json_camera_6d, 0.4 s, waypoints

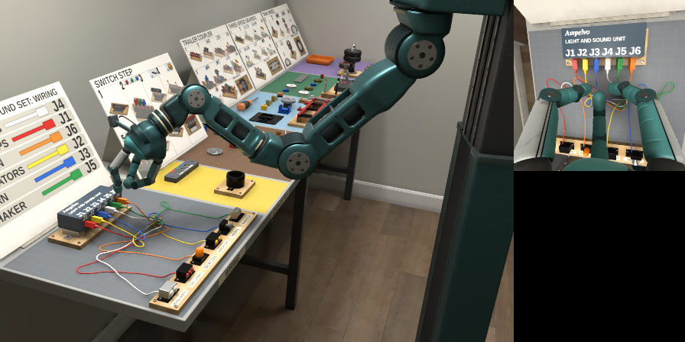R -282 37 1302, -41 84 35, 71 6 70, 20, tips 0 -23 152, 21 12 153, 7 -4 137. Base. Camera 674, 6 -92 -39
{"arm": {"position": [-0.282, 0.037, 1.302], "rotation": [-0.572, -0.534, 0.623, 0.710, 0.057, 0.702], "gripper": 0.020, "thumb": [0.000, -0.023, 0.152], "index": [0.021, 0.012, 0.153], "middle": [0.007, -0.004, 0.137]}, "base": [0.000, 0.000, 0.000]}

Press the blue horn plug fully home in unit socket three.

{"arm": {"position": [-0.306, 0.092, 1.314], "rotation": [-0.575, -0.588, 0.569, 0.725, -0.044, 0.687], "gripper": 0.020, "thumb": [0.000, -0.023, 0.152], "index": [0.020, 0.011, 0.153], "middle": [0.007, -0.004, 0.137]}, "base": [0.000, 0.000, 0.000]}
